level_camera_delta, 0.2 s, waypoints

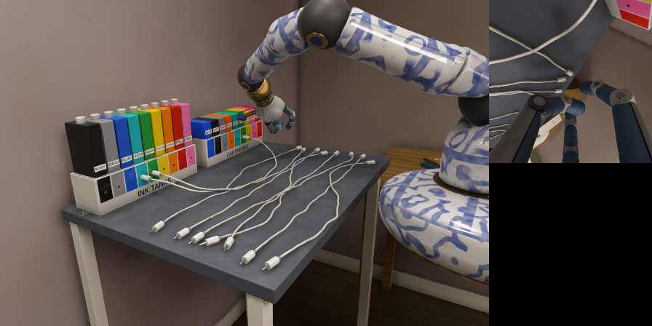R 109 255 1135, 38 71 60, 37 -70 61, 22, tips 0 12 127, 19 12 147, -19 12 147. Base. Camera 352, -1 31 95, 100 4 0

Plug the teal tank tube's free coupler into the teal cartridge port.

R534506537502519499501t500500501i500500500m500500500 B500500500
